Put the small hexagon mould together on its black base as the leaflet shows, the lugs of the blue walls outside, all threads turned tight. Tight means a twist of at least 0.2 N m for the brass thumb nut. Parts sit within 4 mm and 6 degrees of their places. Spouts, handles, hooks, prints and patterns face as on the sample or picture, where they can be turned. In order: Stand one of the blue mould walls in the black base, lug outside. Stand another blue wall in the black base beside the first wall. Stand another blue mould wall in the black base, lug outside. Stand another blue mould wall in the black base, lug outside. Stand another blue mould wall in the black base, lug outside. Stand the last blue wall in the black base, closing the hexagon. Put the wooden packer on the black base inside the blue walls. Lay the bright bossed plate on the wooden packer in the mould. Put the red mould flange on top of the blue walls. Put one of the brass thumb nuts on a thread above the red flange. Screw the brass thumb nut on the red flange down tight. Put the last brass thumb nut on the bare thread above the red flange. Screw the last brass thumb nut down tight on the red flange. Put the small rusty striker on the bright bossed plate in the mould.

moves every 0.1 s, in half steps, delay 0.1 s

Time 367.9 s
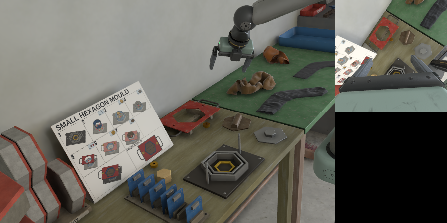C527 R540631570477587544597522506110e633555511

hold
B503500500
B511500500
B523500500
B534500500
B543500500
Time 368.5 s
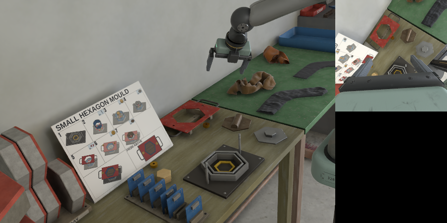C527 R535631565477587544597522506110e630555507

B551500500
B558500500
B563500500
B565500500
B564500500
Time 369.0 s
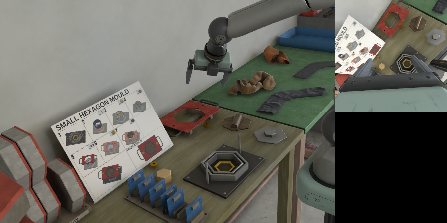C527 R515631541477587544597522506110e611555485

B563500501
B560500501
B555500500
B548500500
B539500500
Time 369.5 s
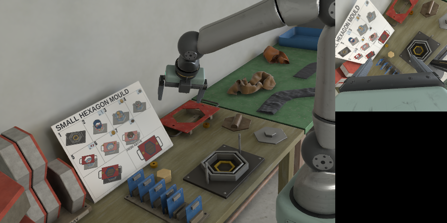C527 R494631516477587544597522506110e589555459

B529500500
B519500500
hold
hold
hold
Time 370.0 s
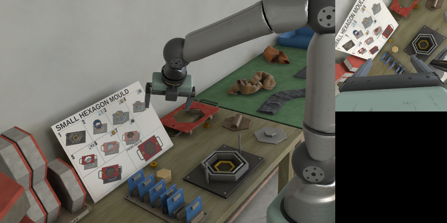C527 R486631507477587544597522506110e580555448

hold
hold
hold
hold
R508498491490506498500
R515496478478512496460
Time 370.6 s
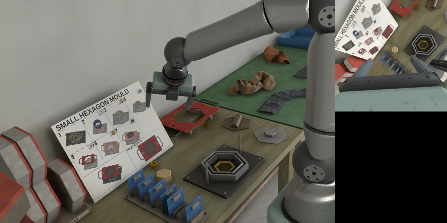C527 R486631508477587544597522506110e580555449

R517494471469516495460
R519494467466518495460
R519492467468518497460
R519492467466516498466
R519492467465516499500
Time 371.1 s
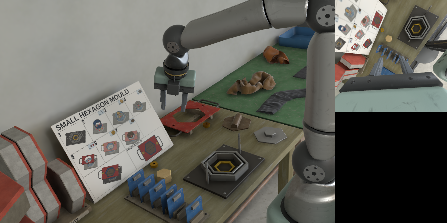C527 R491630500485596522597518486033e580555449

R517490468466518501500
R519490467467518502500
R518490466466518504500
R516490467467518505500
R515488468468518507500
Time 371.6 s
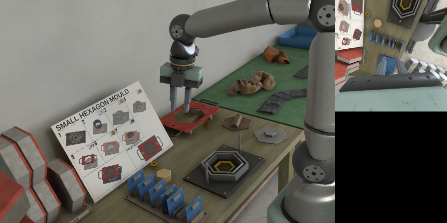C527 R496627491485599493593512465028e582555449

R515488468467518508500
R515488468467516508500
R515488468468516510500
R515486468468518512500
R513486470469518514500
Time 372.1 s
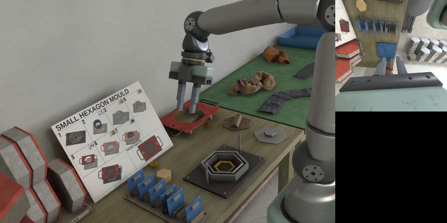C527 R500624482474591467585505448028e587556448

R510486472472516514500
R508488476477514513500
R507492483482510510500
R505496490491504505500
R501498499497502500500
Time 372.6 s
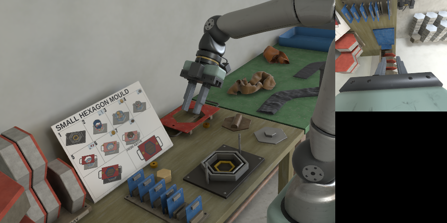C527 R503620475458576451576501435028e594556445

R500500500
hold
hold
R500504500e495504494
R500512500e495512494
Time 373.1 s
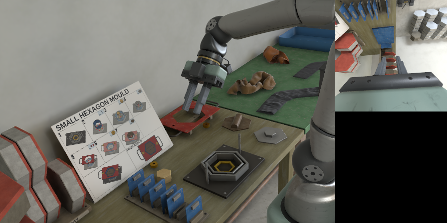C527 R503620474457576450576500435028e594556445

R500522500e499522499
R500530500e501530501
R500538500e500536500
R500544500e500540500
R500550500e499542501
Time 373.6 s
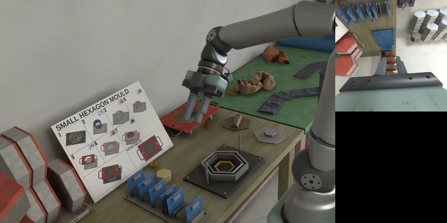C527 R503628474458576450576500435028e594563444

R500550500e499542501
R500542500e500542500
R500538500e500542500
R500540500e500542500
R500542500e500542500
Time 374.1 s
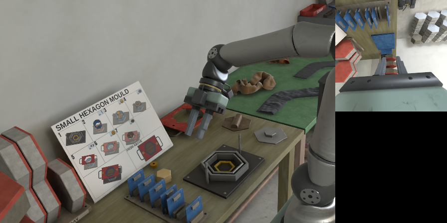C527 R503641474458576450576500435028e593575444

R500542500e500542500
R500542500e500542500
R500540500e500542500
R500542500e500540500
R500540500e500540500
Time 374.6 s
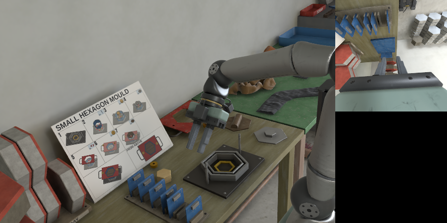C527 R503653474457576450576500435028e593586444

R500538500e500540500
R500540500e500540500
R500538500e500540500
R500538500e500540500
R500540500e500540500
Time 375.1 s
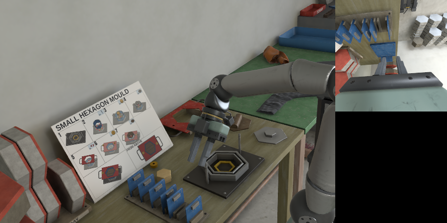C527 R503664474458576450576500435028e593597444

R500542500e500540500
R500540500e500540500
R500538500e500540500
R500538500e500540500
R500540500e500540500
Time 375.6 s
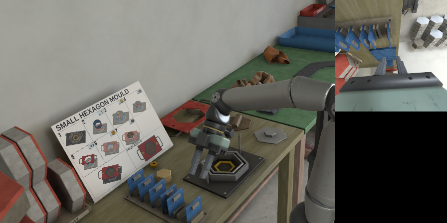C527 R503675474458576450576500435028e593608444

R500538500e500540500
R500538500e500540500
R500536500e501540499
R500530500e501540499
R500520500e501530499
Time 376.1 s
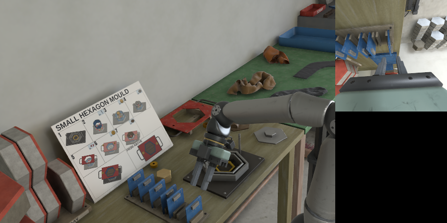C527 R503685474458576450576500435028e593620444

R500512500e501516499
hold
hold
hold
hold
R499516496
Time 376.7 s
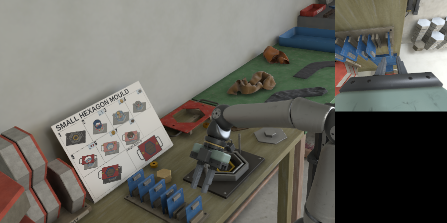C527 R503687474457576451576500435028e594624444

R495532491
R487538485499498501500
R483536481
R483532481
R487524482
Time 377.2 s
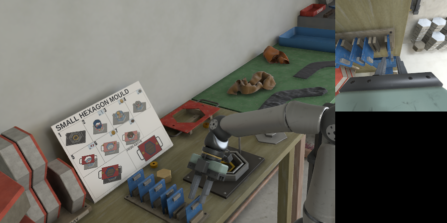C527 R500696471457575450576500436028e592623446

R492514491
R497504497
hold
R500500500501500501472
hold
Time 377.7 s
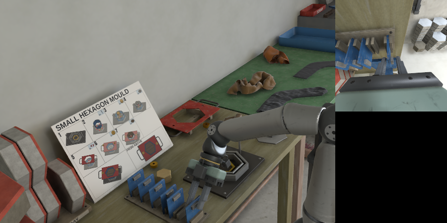C527 R499698469457575450576500436028e591623446

hold
hold
R500496500
R500478500
R501456501500502500500
R511442515500508500500
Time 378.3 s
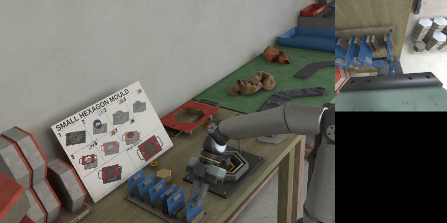C527 R499695469457575450576501435014e592623446

R520440531500516500500
R525454542500526500500
R526474547500534500500
R527486548499538501500e524508470
R527490548500538500500e520508469
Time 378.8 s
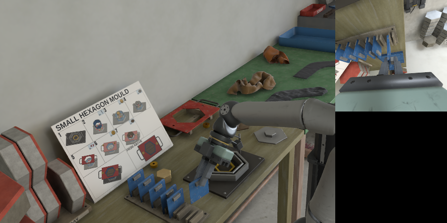C527 R504683479447575461560501420014e600625441

R528490550500536500500e517508471
R530492551500536500500
R530494551500538500500
R531496550500538500500
R531498550500536500500
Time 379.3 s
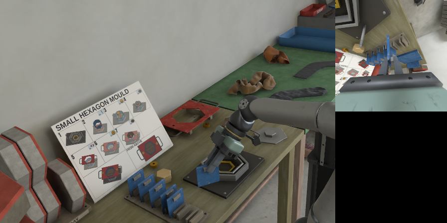C527 R512681493437575482527500404014e604627433

R530500551500536500500
R531502553500538500500e494504476
R531506553500538500500e491502475
R530516551500534500500e489500485
R527524548500528500500e489500494
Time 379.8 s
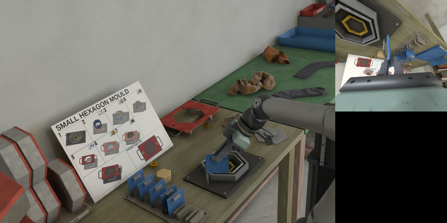C527 R521683507434575505492500400014e604629427

R519532536500518500500e490496504
R510532523e491494511
R505520512
hold
R500500500
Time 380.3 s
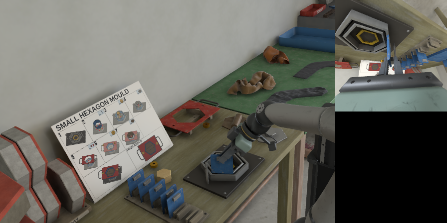C527 R524690514435575512481500402014e602628428

hold
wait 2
R503500506501498501500
R504502510
R504502510
R503502506e490498501
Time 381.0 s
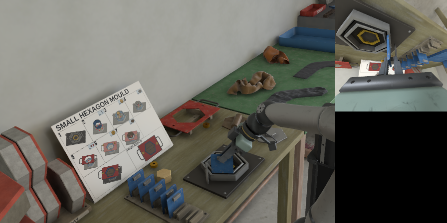C527 R525690516435575512482500402014e601627429

R501506504501500501500e489498499
R501512501
R501518499
R500522497
R500522500
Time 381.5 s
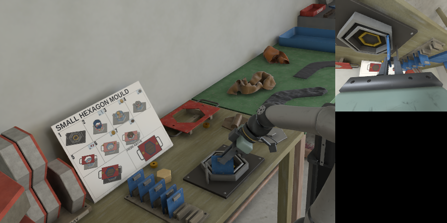C527 R525693517435575512482501402014e600627429

R500518500
R500512500
R501506501
R501502501
hold
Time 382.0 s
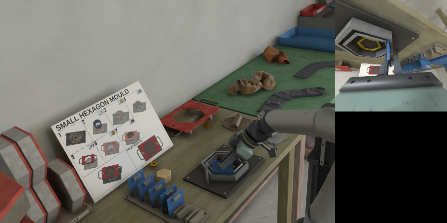C527 R525697517435575512483501402014e600626431

R500500500
hold
R500502500500500500512
hold
hold
hold
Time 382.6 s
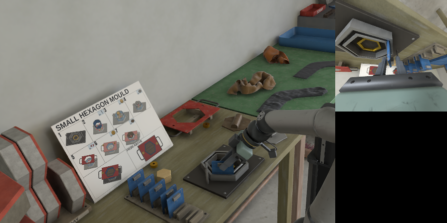C527 R525698517435575512482501402026e599626431

R500496500
R507480499e495502486
R512462495500498500494e490504474
R498452483500490500500e495504480
R479452473500482500500
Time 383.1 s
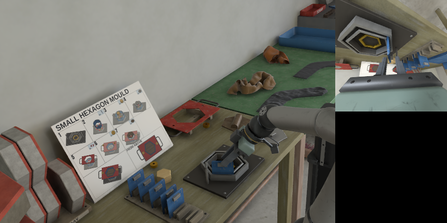C527 R526692516434575511484501401020e598627428

R465466467499472499500
R458480465499466499500
R457488466500464500500
R457490466500464500500
R457494466500464500500
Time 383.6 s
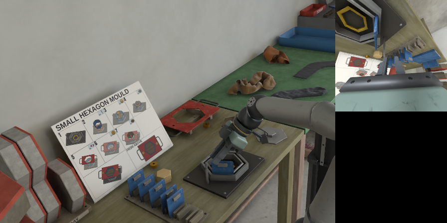C527 R516685507435575492513501401020e598626432

R457496466500464500500
R457494466500464500500
R455496468500464497500
R457498466501464499500
R458500468500464500500
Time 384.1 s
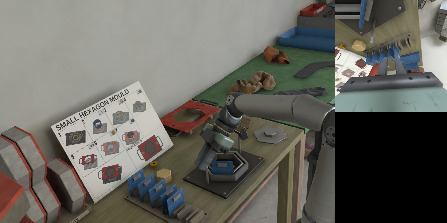C527 R504683497442576471546501411020e592624442

R459500467500464500500
R458504468500466500500
R461508468500468500500
R462514470499470499500
R470522476500482500500
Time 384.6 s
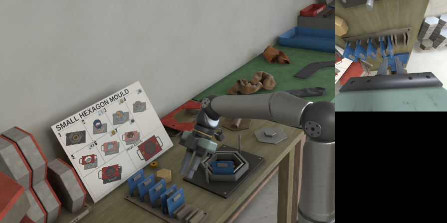C527 R493685488455577454572500431020e582623450

R480526483500494500500
R491516492
R496508498
hold
hold
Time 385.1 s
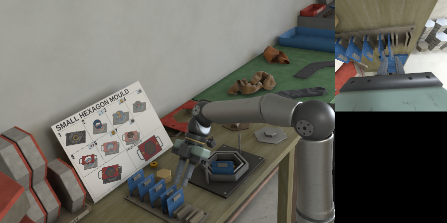C527 R489689485458577451576500435020e577623453

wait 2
R496510493
R489520485500502500500
R484528482
R484528482
R487526485
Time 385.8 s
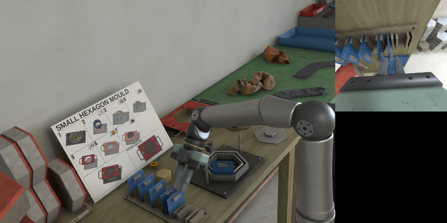C527 R487693483458577452575500434020e577623453

R491520487
R493512493
hold
hold
R503498500500500500480
